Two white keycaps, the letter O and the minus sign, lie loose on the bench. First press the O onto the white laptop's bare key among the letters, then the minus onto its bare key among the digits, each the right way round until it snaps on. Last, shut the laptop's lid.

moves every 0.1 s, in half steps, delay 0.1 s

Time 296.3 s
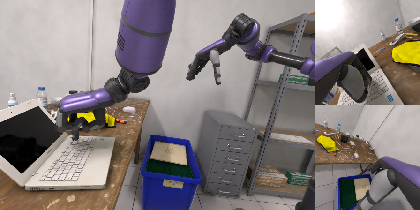C513 R571502494500600500430500572168t526481716i537682718m507683719r478684713l451681680e683440553 L429572396478598505596521517000t537423640i530418717m510423630r483430616l461432604e515422315

hold
hold
L498504498
L494508498
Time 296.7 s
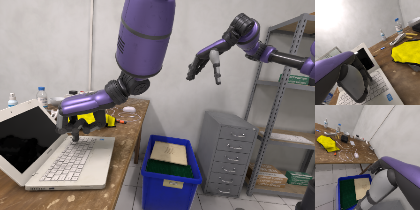C513 R571502494500600500430500572168t526481716i537682718m507683719r478684713l451681680e683440553 L429573396478597506596521517000t537423640i530418717m510423630r483430616l461432604e514423315

L496510500
L500506500
hold
hold
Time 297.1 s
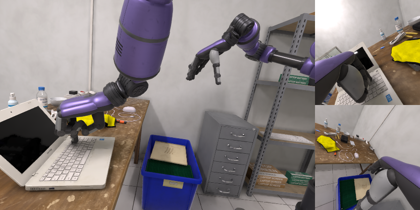C513 R571503494500600500430500572168t526481716i537682718m507683719r478684713l451681680e683440553 L428575396478597506596521517000t537423640i530418717m510423630r483430616l461432604e514425316

L504500496
L508500498i500497501
L510500498
L508498498
